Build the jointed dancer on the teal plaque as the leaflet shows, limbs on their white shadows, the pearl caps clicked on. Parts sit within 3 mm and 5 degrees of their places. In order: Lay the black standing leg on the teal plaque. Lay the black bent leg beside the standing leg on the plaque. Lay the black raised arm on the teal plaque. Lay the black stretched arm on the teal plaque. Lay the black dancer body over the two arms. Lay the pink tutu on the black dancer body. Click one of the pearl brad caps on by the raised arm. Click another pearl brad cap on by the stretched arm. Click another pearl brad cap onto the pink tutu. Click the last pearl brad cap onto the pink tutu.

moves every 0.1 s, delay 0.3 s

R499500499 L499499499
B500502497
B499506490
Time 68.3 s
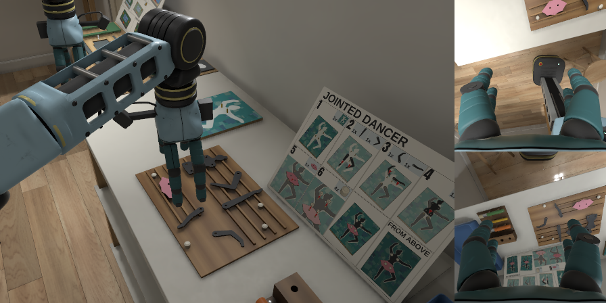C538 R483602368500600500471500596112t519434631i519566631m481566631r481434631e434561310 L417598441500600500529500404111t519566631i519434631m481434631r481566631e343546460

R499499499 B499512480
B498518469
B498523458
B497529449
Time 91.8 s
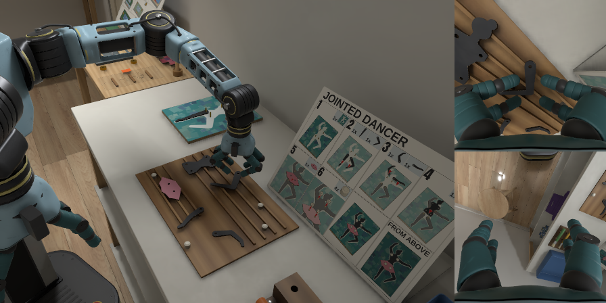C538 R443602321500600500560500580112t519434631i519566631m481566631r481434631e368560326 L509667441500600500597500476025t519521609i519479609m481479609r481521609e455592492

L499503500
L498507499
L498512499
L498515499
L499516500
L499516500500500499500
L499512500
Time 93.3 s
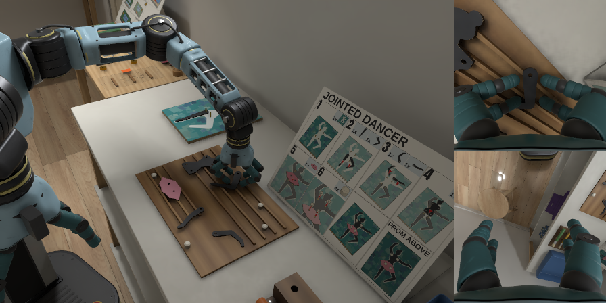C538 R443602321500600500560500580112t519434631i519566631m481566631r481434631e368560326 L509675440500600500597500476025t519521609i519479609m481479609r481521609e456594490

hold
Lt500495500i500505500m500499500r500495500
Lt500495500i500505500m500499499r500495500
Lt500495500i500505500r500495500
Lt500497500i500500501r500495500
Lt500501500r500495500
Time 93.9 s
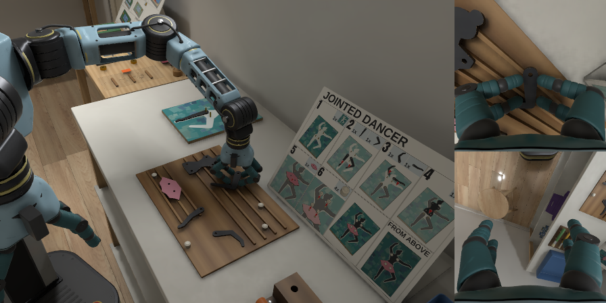C538 R443602321500600500560500580112t519434631i519566631m481566631r481434631e368560326 L509675440501600500597500476015t519515609i519484609m481481609r481516609e456594490

Li500499499r500495500
Lt500499500i500502499m500501500r500500499
Lt500496498i500505497m500504498r500499498
Lr500499498
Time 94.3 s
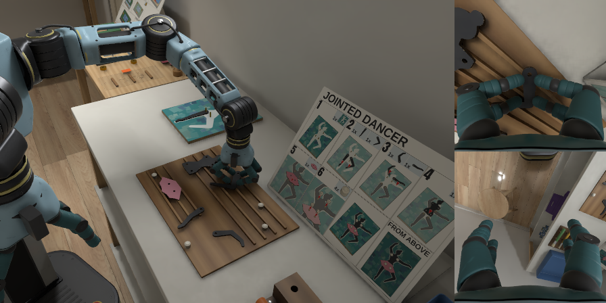C538 R443602321500600500560500580112t519434631i519566631m481566631r481434631e368560326 L509675440501600500597499476012t519513609i519485610m481480609r481511609e456594490

hold
Lt500497499i500504498m500502499r500498499
Li500505498m500502500r500497499
Lt500496498i500506497m500503499r500497498
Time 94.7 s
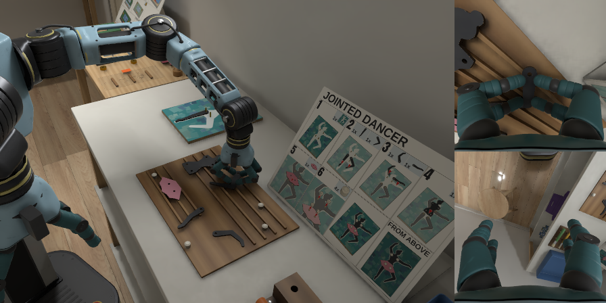C538 R443602321500600500560500580112t519434631i519566631m481566631r481434631e368560326 L509675440501600500597500476009t519512608i519486608m481483607r481509607e456594490

hold
Lt500495497i500508496m500503498r500496497
hold
L498496500
L498490500
L498481501
L498472504
L496467511500499500500
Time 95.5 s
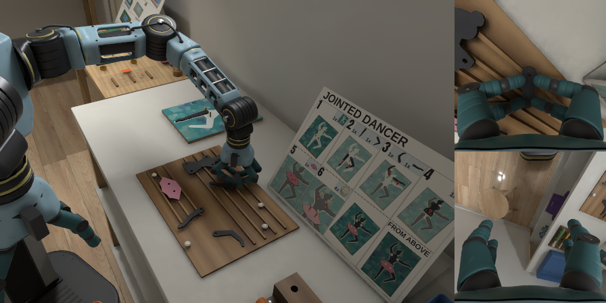C538 R443602321500600500560500580112t519434631i519566631m481566631r481434631e368560326 L509675440500600500597500476009t519511609i519486609m481486607r481509607e456594490

L493465521500498500500
L489470535500496501500i500510493r500498500
L485476548500495501500
L482485560500494501500
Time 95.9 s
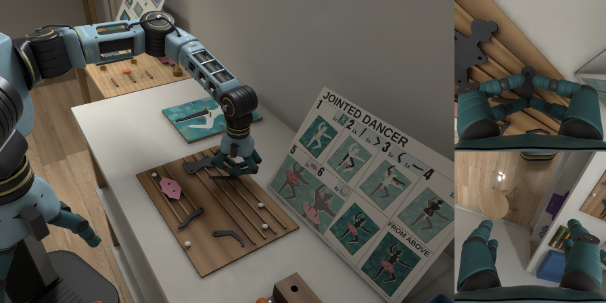C538 R443602321500600500560500580112t519434631i519566631m481566631r481434631e368560326 L509667442501600500597499476009t519510608i519485610m481488605r481507606e455593493

L479492569501494501500
L479496573501494500500
L478498575501494500500t500497499i500510492m500500501
L477499576501494501500e454515534
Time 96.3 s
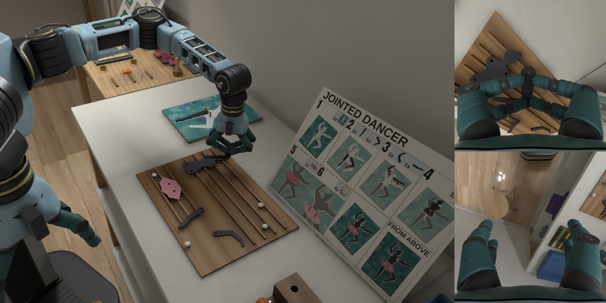C538 R443602321500600500560500580112t519434631i519566631m481566631r481434631e368560326 L505660456501600499598499481009t519510608i519485610m481488605r481507607e447593504

L477500576501494501500e453516530
L477501576501494501500e455515525
L477502575500493501500e456513521
L479503570500494500500e462511516
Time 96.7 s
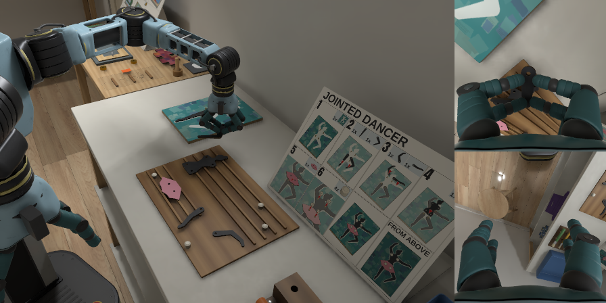C538 R443602321500600500560500580112t519434631i519566631m481566631r481434631e368560326 L498659479501600500599499487009t519510608i519485610m481488606r481507607e434597517

L481505563501494500500e467509512
L484507550501495500500t500497498i500510491r500498499
L488509536
L492511522
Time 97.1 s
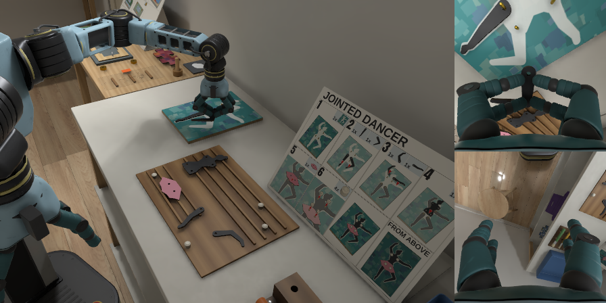C538 R443602321500600500560500580112t519434631i519566631m481566631r481434631e368561326 L492660501500600499600500494009t519511609i519485610m481488606r481507607e420602524

L495512512
L497512505501499500500
L498511502
L498510501
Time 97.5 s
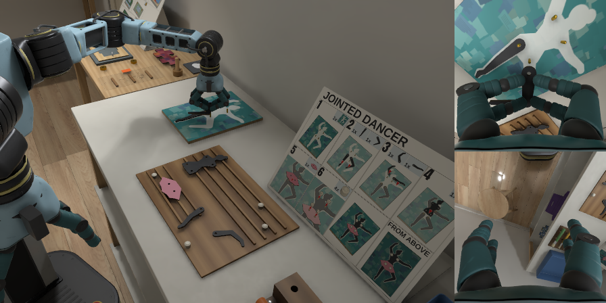C538 R443602321500600500560500580112t519434631i519566631m481566631r481434631e368561326 L488663512500600500600500497009t519511609i519486609m481488606r481508608e413603526

L499509500
L499507500
L499505500
hold
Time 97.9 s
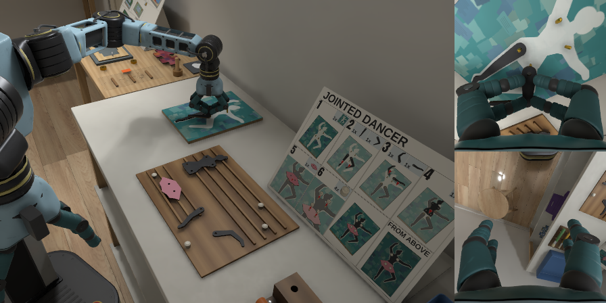C538 R443602321500600500560500580112t519434631i519566631m481566631r481434631e368561326 L488667513500600500600500498009t519511609i519486608m481488606r481508608e413603526

hold
hold
hold
hold
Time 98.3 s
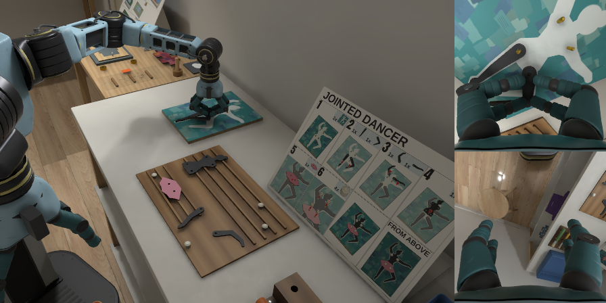C538 R443602321500600500560500580112t519434631i519566631m481566631r481434631e368561326 L488669513500600500600500498009t519511609i519486608m481488606r481508608e413603526

L499500499500499499500
L500500499500497498500
L501501500500495497500
L501501500500495497500
L500502500500496497500i500509494r500497497
L500503500
L499504500
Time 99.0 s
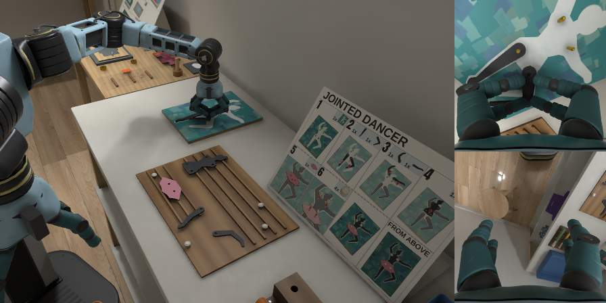C538 R443602321500600500560500580112t519434631i519566631m481566631r481434631e368561326 L489669513501600500600499501009t519511609i519486608m481488606r481508608e413603526

L499506500
L499506500e501504499
L499507500
L499508500
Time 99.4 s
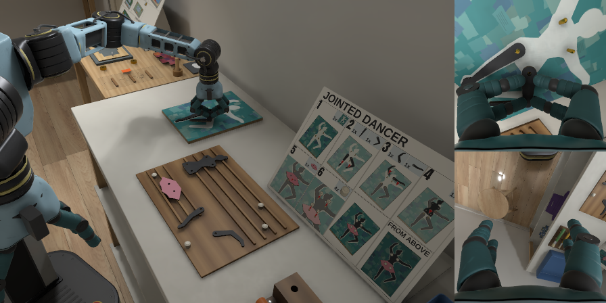C538 R443602321500600500560500580112t519434631i519566631m481566631r481434631e368561326 L489670513504600501600496504009t519511609i519486608m481488606r481508608e412603526

L499507500
L498507500
L498506500
L498505500
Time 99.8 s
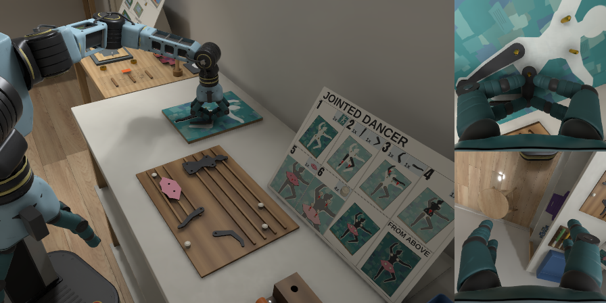C538 R443602321500600500560500580112t519434631i519566631m481566631r481434631e368560326 L489672513504600501600496504009t519511609i519486608m481488606r481508608e412604526

L499503500
hold
hold
hold
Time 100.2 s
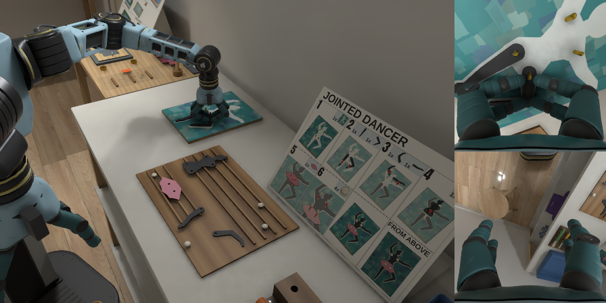C538 R443602321500600500560500580112t519434631i519566631m481566631r481434631e368560326 L489675513504600501600496504009t519511609i519486608m481488606r481508608e413604526

Lt500498499i500505498r500498499
L499499500t500500499i500499500r500499500
L499498500t500502500i500498500m500498500r500502500
Lt500505500i500495500m500495500r500505500
L498497500t500508500i500494500m500494501r500510500
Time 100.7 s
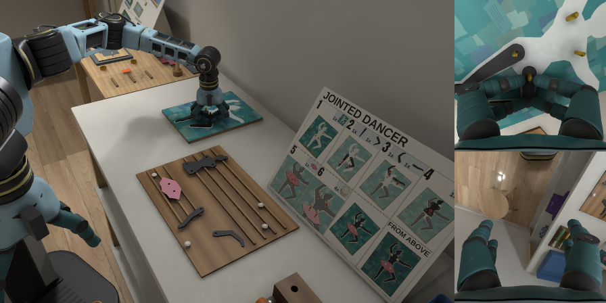C538 R443602321500600500560500580112t519434631i519566631m481566631r481434631e368560326 L489675513504600501600496504009t519511609i519486608m481488606r481508608e413604526

L498496500t500506500i500497500m500496502r500509501
L498493500m500497502r500507501
L499488500m500498502
L499481498500499500500
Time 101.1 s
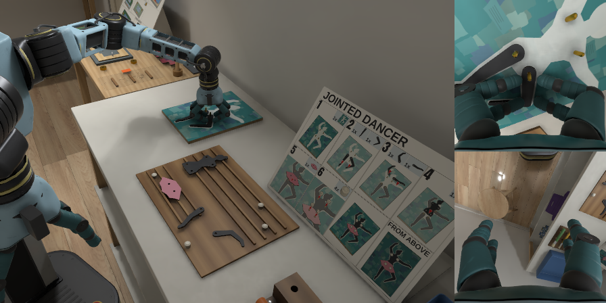C538 R443602321500600500560500580112t519434631i519566631m481566631r481434631e368560326 L489675513504600501600496504020t519518609i519481608m481483606r481514608e413604526

L500475495500498500500m500499501
L500470486500495500500i500500501
L502469475500491500500e508498498
L504472457500485501500e516499495
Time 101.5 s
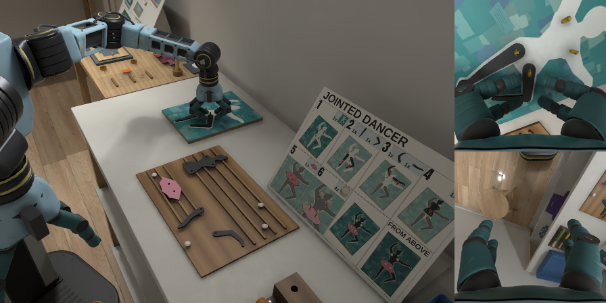C538 R443602321500600500560500580112t519434631i519566631m481566631r481434631e368560326 L489671513504600501600496504022t519519609i519481608m481481608r481519609e412604526

L506478442499480501500
L507486427499477501500
L508492418499475501500
L508496412499474501500
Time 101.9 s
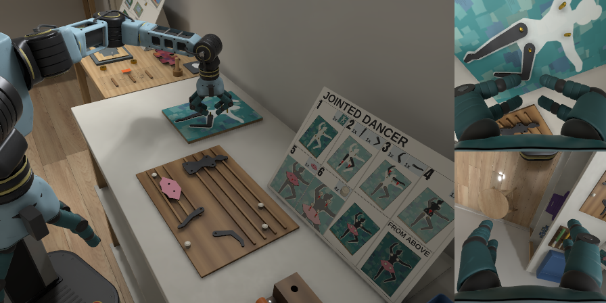C538 R443602321500600500560500580112t519434631i519566631m481566631r481434631e368560326 L490662505504600501599496515022t519519609i519481609m481481609r481519609e413603526

L508498409499473501500
L508499409499473501500
L508499408499473500500
L509499408499473500500
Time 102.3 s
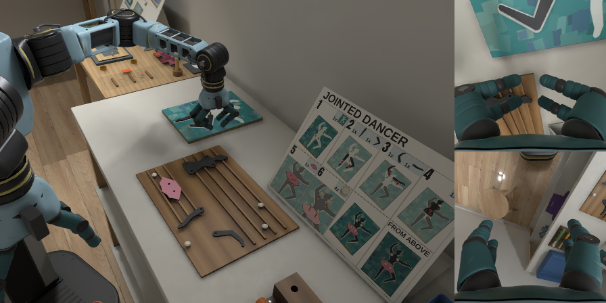C538 R443602321500600500560500580112t519434631i519566631m481566631r481434631e368560326 L494660480503600502592497540022t519519609i519481609m481481609r481519609e425600521

L509499408498473500500
L509500408498473500500e548483434
L508500407498473500500e543484428
L508500408498473500500e537486423
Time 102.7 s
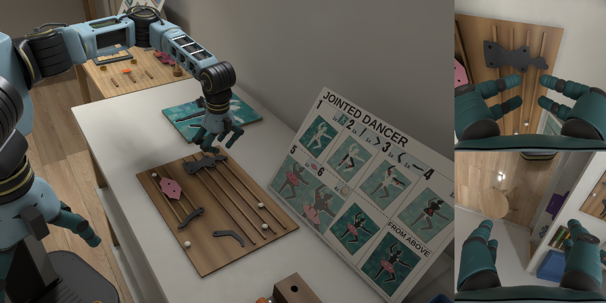C538 R443602321500600500560500580112t519434631i519566631m481566631r481434631e368560326 L497660453501600502577497564022t519519609i519481609m481481609r481519609e442594509

L509500408498474500500
L508504412498474499500
L507507418498475499500
L505512432498478499500
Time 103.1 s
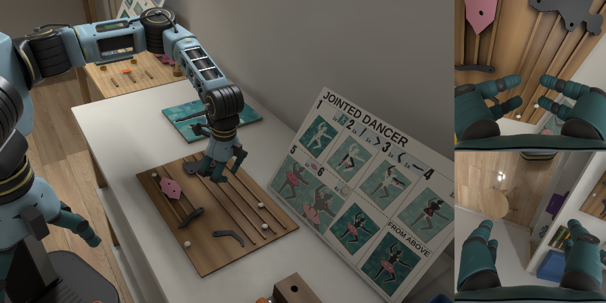C538 R443602321500600500560500580112t519434631i519566631m481566631r481434631e368560326 L500660425500600502555498583022t519519609i519481609m481481609r481519609e457589489

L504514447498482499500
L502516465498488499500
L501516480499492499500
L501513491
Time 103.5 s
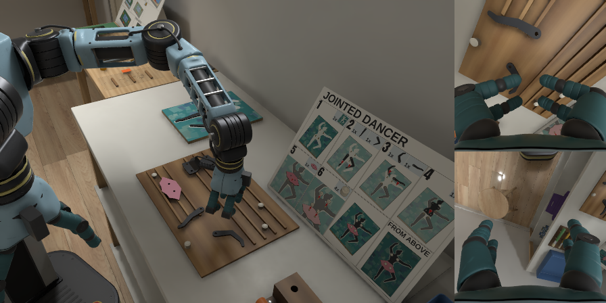C538 R443602321500600500560500580112t519434631i519566631m481566631r481434631e368560326 L503663401499600501533499595022t519519609i519481609m481481609r481519609e463589466

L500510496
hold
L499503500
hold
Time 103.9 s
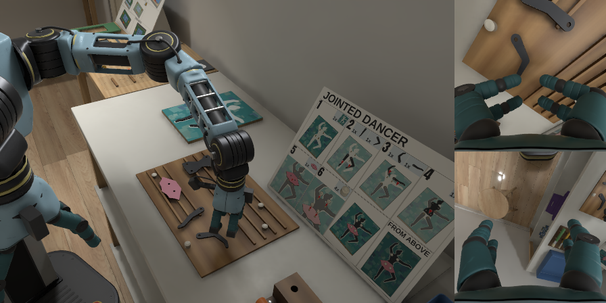C538 R443602321500600500560500580112t519434631i519566631m481566631r481434631e367560326 L504667394499600501524500597022t519519609i519481609m481481609r481519609e463592456

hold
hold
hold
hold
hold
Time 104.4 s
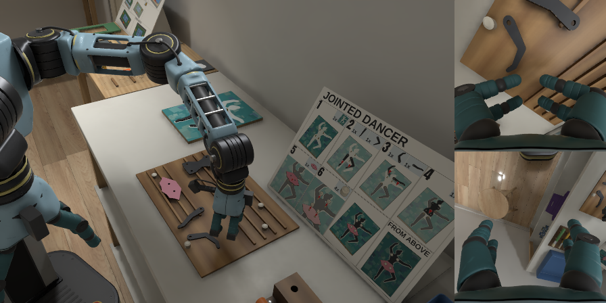C538 R443602321500600500560500580112t519434631i519566631m481566631r481434631e368560326 L504669394500600500524500597022t519519609i519481609m481481609r481519609e463593456

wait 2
L498497501t500501500i500499499m500499500r500501500
L498494501
L498488500i500499500
L497484500
L493481499500501500500
L489480498
L482483497500502500500
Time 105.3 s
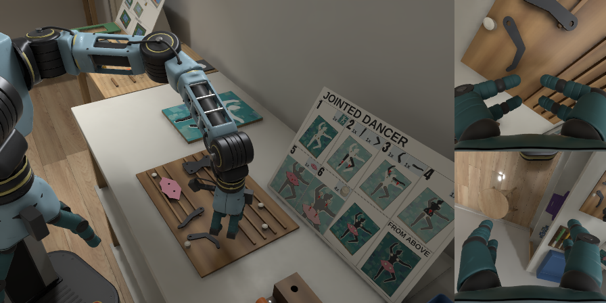C538 R443602321500600500560500580112t519434631i519566631m481566631r481434631e368560326 L504667394500600500524500597024t519520609i519480609m481480609r481520609e463592456

L477488496500502500500
L474496495500503500500
L473503495500503500500
L475510495
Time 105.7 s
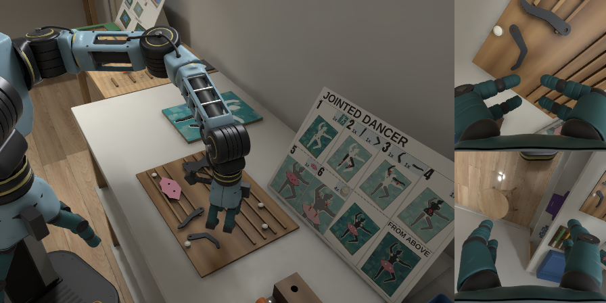C538 R443602321500600500560500580112t519434631i519566631m481566631r481434631e368560326 L502662394500600500525500597024t519520609i519480609m481480609r481520609e463590458

L479514497500502500500
L486516498
L491516499
L495513500
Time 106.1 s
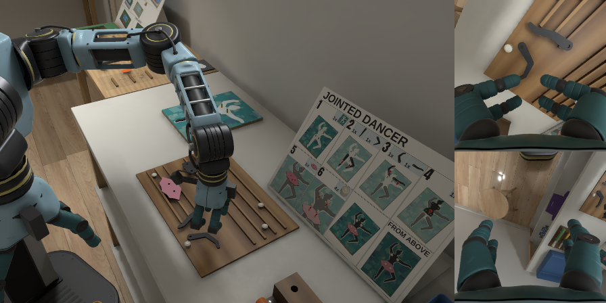C538 R443602321500600500560500580112t519434631i519566631m481566631r481434631e368560326 L494662392501600500528500596024t519520609i519480609m481480609r481520609e463589460

L497510500
hold
hold
hold
